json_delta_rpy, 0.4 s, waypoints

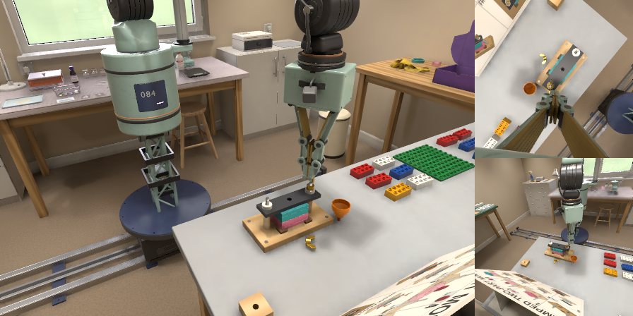R 927 177 119, 0 0 -100, -88 -48 0, 0. Camera 1393 -244 500, -78 39 -49, 46 89 -3

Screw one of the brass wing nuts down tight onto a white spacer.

{"arm": {"position": {"x": 22.6, "y": -15.3, "z": 11.3}, "grip": 0.12}}
